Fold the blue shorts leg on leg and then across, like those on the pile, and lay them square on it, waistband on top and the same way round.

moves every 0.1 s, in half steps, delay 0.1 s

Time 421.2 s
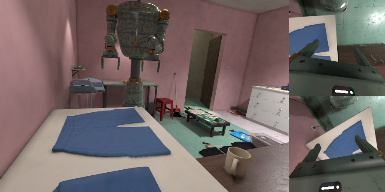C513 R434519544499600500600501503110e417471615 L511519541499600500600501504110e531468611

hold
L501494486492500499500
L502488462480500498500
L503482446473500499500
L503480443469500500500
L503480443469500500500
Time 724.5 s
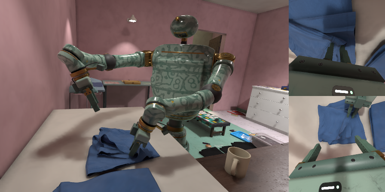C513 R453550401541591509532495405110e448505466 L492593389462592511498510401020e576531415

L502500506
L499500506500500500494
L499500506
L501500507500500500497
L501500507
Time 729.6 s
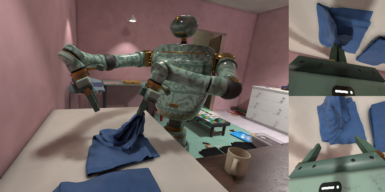C513 R453550401541591509532495405110e448505466 L497558412461592500523510403003e589520403

L502478527497494500500
L500478526497492500500
L500478526499492498500
L502478527499494498500
L503480523497494500500
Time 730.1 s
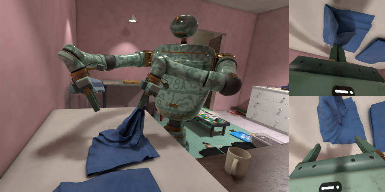C513 R453550401541591509532495405110e448505466 L497553419462593496529508405003e586516403

L501486514
hold
hold
hold
hold
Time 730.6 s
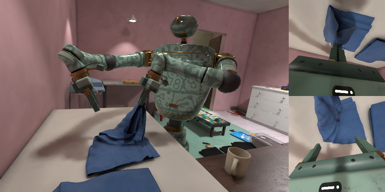C513 R453550401541591509532495405110e448505466 L497551421462592495531507405003e586514403

hold
hold
hold
hold
hold
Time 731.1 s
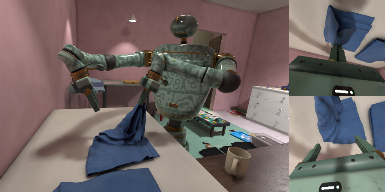C513 R453550401541591509532495405110e448505466 L497551421462592495531507405003e586514403

L501498502
hold
hold
hold
R511500494493488501500
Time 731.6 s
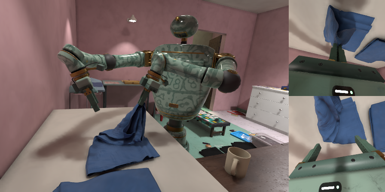C513 R453550401541591509532495405110e448505466 L497551422462592495531507405003e586514403

R520502489487478503500
R523504487487474506500
R523504487487474506500
R523502487485474504500
R521504488487474503500
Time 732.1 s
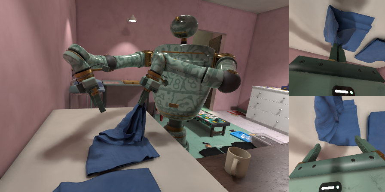C513 R457551398536593507551487415110e450507465 L497551422462592495531507405003e586514403

R523504487488474504500
R523504484487474506500
R521504485485474504500
R521504488485476504500
R521504488485476504500
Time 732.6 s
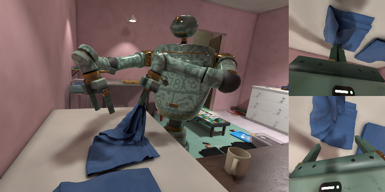C513 R463552394531595504570479432110e452509464 L497551422462592495531507405003e586514403

R523504487487474506500
R523504487487474506500
R523502487485474504500
R521502488487474503500
R523504487488474504500
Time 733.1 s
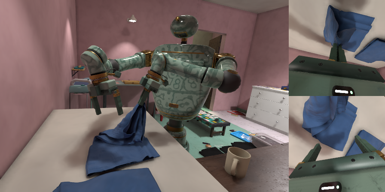C513 R469553390527596498585475454110e454512463 L497551422462592495531507405003e586514403

R521504485487474506500
R520504486485476504500
R512502493491486502500
hold
R501498502
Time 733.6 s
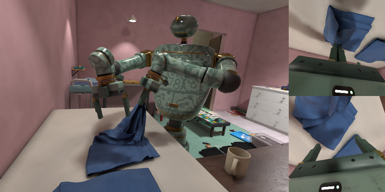C513 R473554387524597493593475473110e456514462 L497551422462592495531507405003e586514403

hold
R501498502500500500497 L504500502
R505500503503504500500 L517504502501500502500
R511502504503510500496 L530510499504500502500
R517502505503512500500 L537512498506498501500
R515502506504512499500 L538514500506498501500
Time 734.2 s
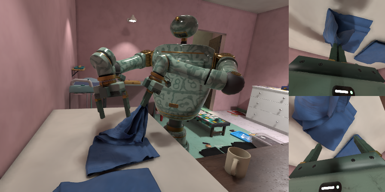C513 R475555388524597494591476467103e455514462 L503552421461592497532510406003e591516401

R512500506504510499500 L538514500504500502500
R512500506503510500494 L537514498504500502500
R515502506503510500500 L537512498506500501500
R513502507506512501500 L537512501506500501500
R513500507506512501500 L538512500506500501500
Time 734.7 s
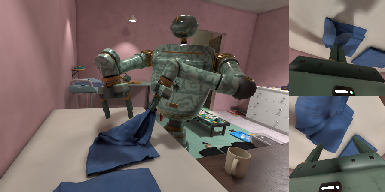C513 R479556389523597495587477457097e455514462 L513556421460592501532515406003e603520400

R515500506504510499494 L537516498506500501500
R514502504504510499500 L533522496504500502500
R512502506503512500500e503508497 L529526494504500502500
R512502506503512500500 L529528494506500501500
R515502506504510499494 L529528494
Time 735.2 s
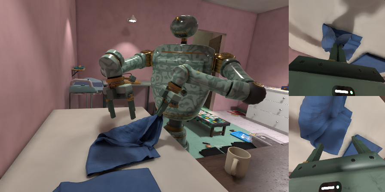C513 R482556390523597496582479447091e456516462 L521563420459591505532520407003e614525401

R515500506504510499500 L528528493503500500500
R514500504503512500500 L528530493504500502500e537528514
R512500506504512502500 L528530493504500502500
R512502506506510501494 L528530493504500502500
R515502506504510499500 L529528492504500502500
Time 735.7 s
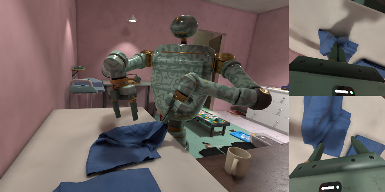C513 R486557391522597498576481438079e456515462 L528571418457590509531524408004e623531404

R515502506503510500500 L528526493504500502500
R508500504503506500500 L516516497503500500500
L506506501
hold
hold
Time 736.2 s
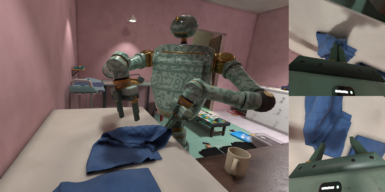C513 R487557392522597499573482434079e456515461 L532575417457590510531526409004e628533406

hold
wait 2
R515508506503508500500 L507500499
R530516512508516501496 L512500498500500503500
R537518514510520500500 L514500499498500504500
R534518513510520500500 L514500499498500504500
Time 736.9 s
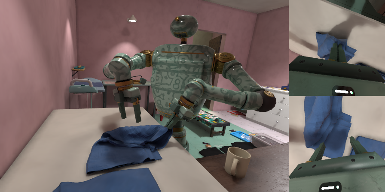C513 R492559393522598501568485428075e458516461 L533575416456589510531526409004e631533406

R531518513510518500500 L514502499498498504500
R533518512508518501496 L514502499
R536518512510518502500 L514500499500500503500
R536518512511520501500 L514502499498500504500
R534518513510520500500 L514502499
